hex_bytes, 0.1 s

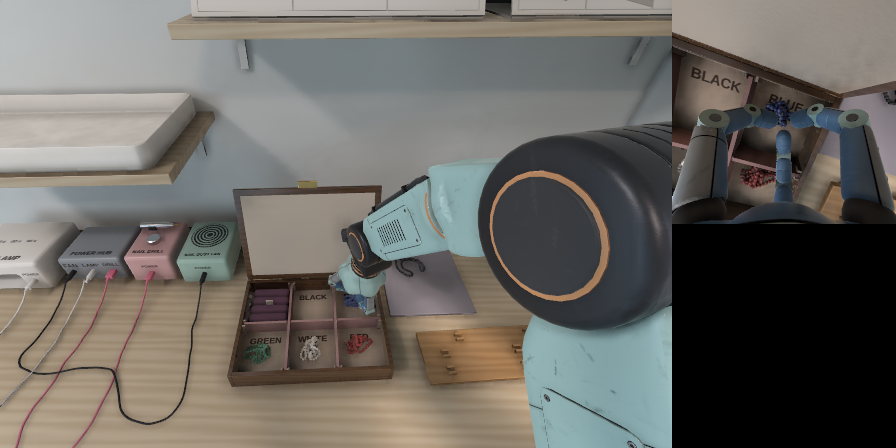R 45 583 465, -8 94 33, 99 12 -11, 17, tips 0 -16 132, 14 8 133, -14 8 132. Base. Head -8 40. Camera 1407, 0 64 77, 100 0 0

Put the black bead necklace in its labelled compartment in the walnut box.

8398A57767698237E1C648007F280080D8078007F3806800800800800800800
